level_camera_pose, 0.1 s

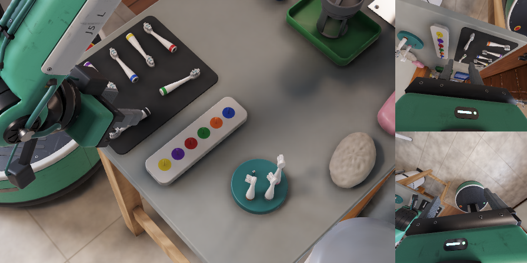R -452 444 207, 0 100 0, -100 0 5, 110. L -104 662 365, 45 80 41, -72 5 69, 39. Camera 757, 0 90 44, 100 0 0
R387611302500600500400500505110 L474665341545580541428505569039

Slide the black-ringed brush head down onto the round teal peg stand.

L472669342551575542435502576032
